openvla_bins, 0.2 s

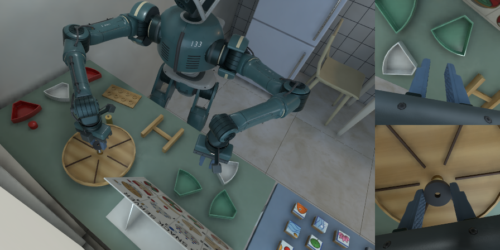R -331 70 851, -14 60 79, 92 38 -13, 38. L 65 131 782, -15 59 79, -95 -31 5, 24. Base. Camera 870, 14 -59 -79

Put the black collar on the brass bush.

126 131 131 128 128 128 65 128 128 128 128 128 128 55 128 128 128
